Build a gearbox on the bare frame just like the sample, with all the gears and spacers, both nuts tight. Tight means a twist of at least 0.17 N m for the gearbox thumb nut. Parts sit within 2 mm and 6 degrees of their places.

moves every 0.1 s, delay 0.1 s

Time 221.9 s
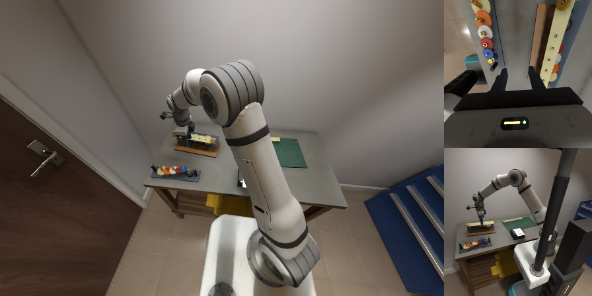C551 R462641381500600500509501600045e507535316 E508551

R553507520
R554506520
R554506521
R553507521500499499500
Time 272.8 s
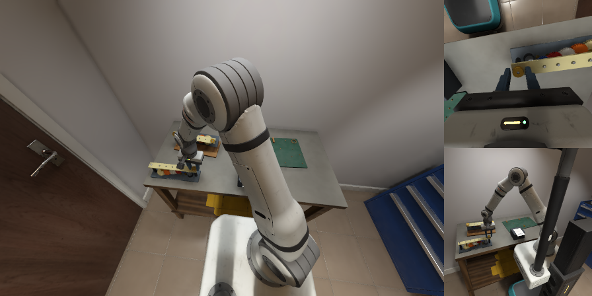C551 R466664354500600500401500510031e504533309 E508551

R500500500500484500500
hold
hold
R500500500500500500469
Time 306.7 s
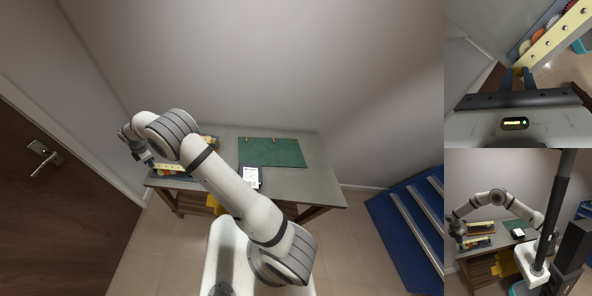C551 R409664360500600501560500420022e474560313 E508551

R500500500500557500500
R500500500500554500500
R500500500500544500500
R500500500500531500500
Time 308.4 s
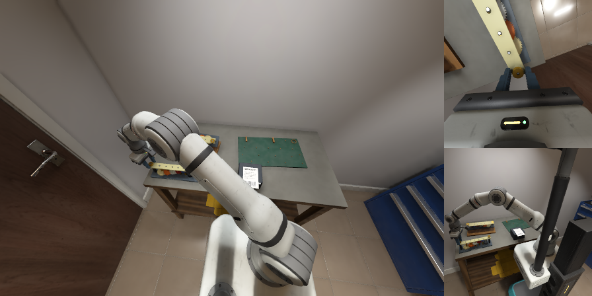C551 R409664360500600500462500408031e474560313 E508551

R500499500500453500500
R500499500499447500500
R500500500499446500500
R500500500500445500500
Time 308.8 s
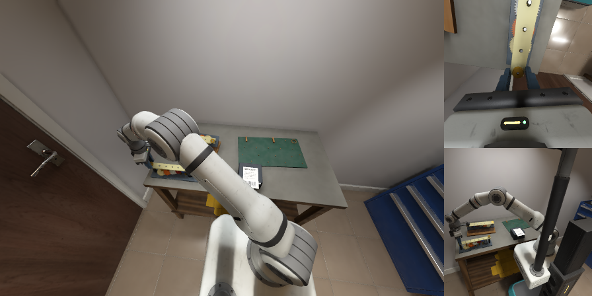C551 R408664360500600500523500403031e474560313 E508551

R500500500500445500500
R500499500500446500500
R500500500500446500500
R500500500500445500500
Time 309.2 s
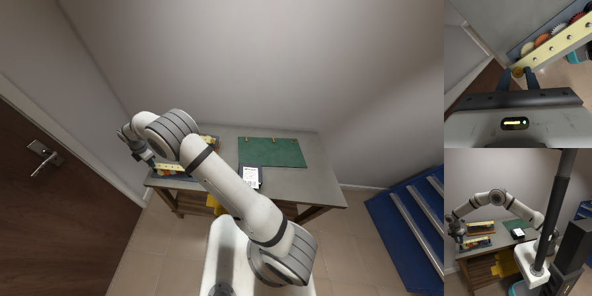C551 R408664360500600500585500448031e474560313 E508551

R500500499500445500500
R500500500499446500500
R500500500499446500500
R501500500500446500500
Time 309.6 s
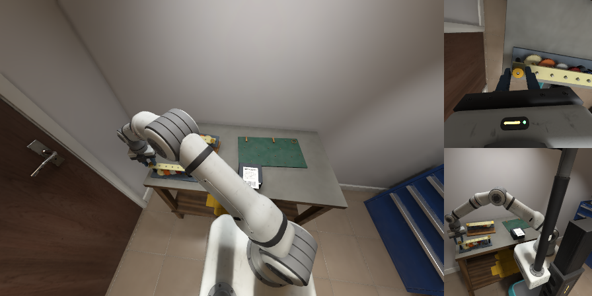C551 R408664360500600500597500524031e474560313 E508551

R501499500500446500500
R500499500500445500500
R500500500500445500500
R500500500500446500500
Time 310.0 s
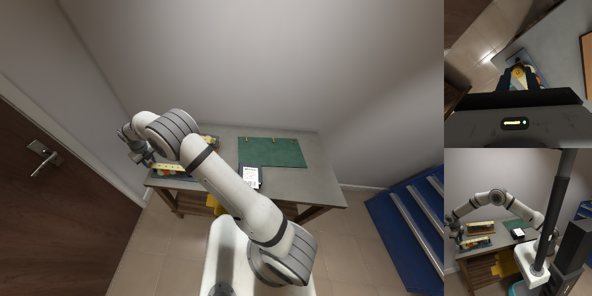C551 R408664360500600500551500586031e474560313 E508551

R500499500500446500500
R500500500500445500500
R500500500500445500500
R500500500500446500500
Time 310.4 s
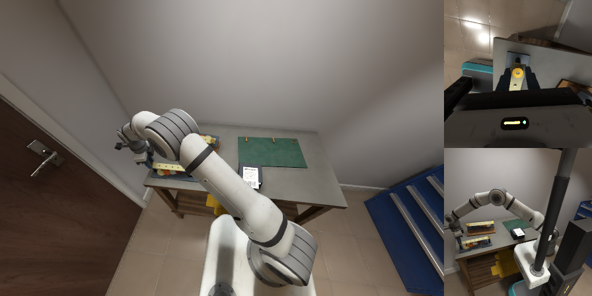C551 R408664360500600500475500597031e474560313 E508551

R500500500500446500500
R500500500500446500500
R500500500500445500500
R500499500500445500500
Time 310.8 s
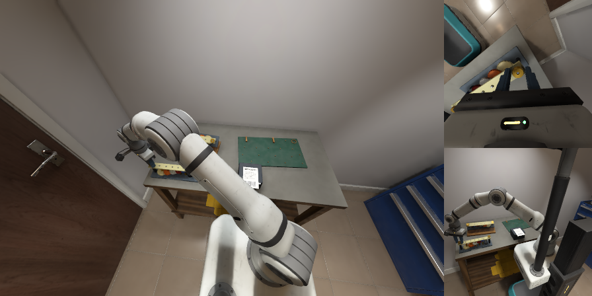C551 R408664360500600500414500551031e474560313 E508551

R500499500500448500500
R500500500500458500500
R500500499500470500500
R500500499499484500500
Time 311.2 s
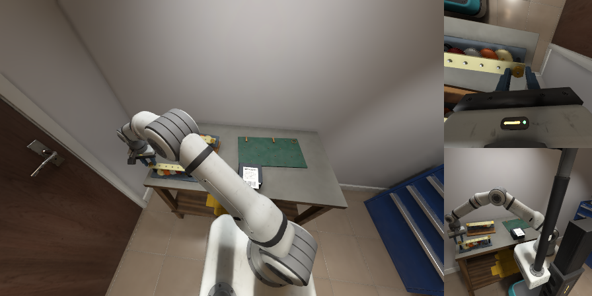C551 R408664360500600500402500481031e474560313 E508551

hold
hold
hold
R500500500500500500469
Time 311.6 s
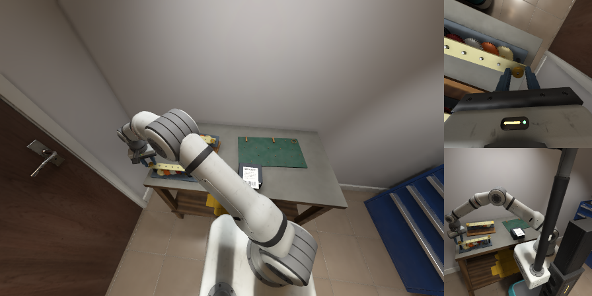C551 R408664360500600500406500467031e474560313 E508551

hold
hold
hold
hold
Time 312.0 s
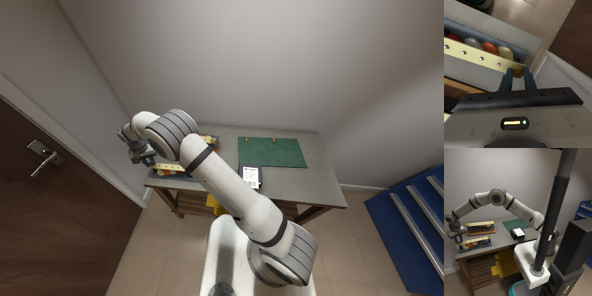C551 R408664360500600500406500467022e474560313 E508551

hold
R500499500500506500500
R500499500501515500500
R500499500501528500500
R500499500500542500500
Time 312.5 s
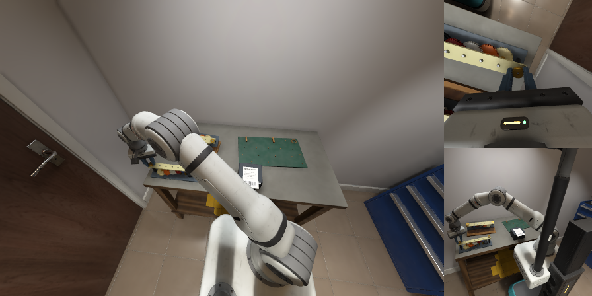C551 R408664360500600500403500476022e474560313 E508551

R500499500500551500500
R500499500500554500500
R500499500500555500500
R500499500500555500500
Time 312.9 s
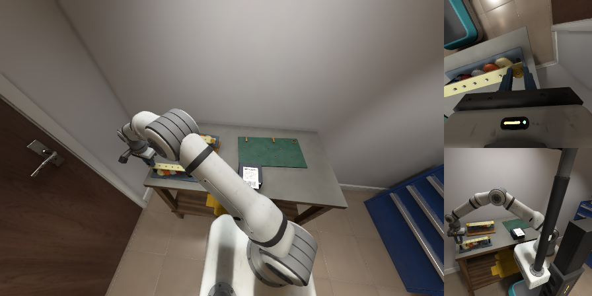C551 R408664360500600500410500543022e474560313 E508551

R500499500500554500500
R501499500500554500500
R501500500500555499500
R501500500500555499500
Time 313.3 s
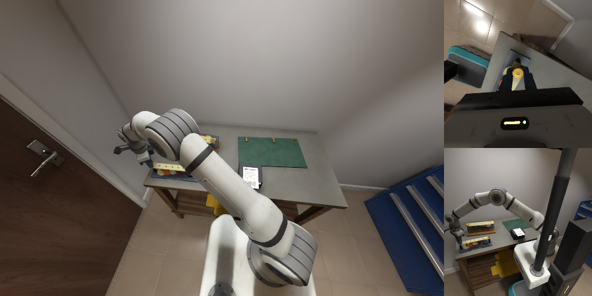C551 R408664360500600500467500594022e475560313 E508551

R501500500500555499500
R501499500500554499500
R501499500500554500500
R501500500500555500500
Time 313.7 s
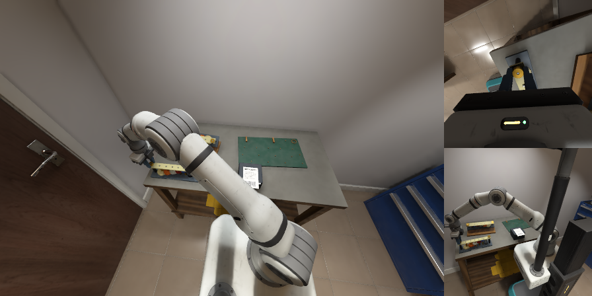C551 R408664360500600500544500590022e475560313 E508551

R501500500500555500500
R500500500500554500500
R500500500500554500500
R500500500500555500500
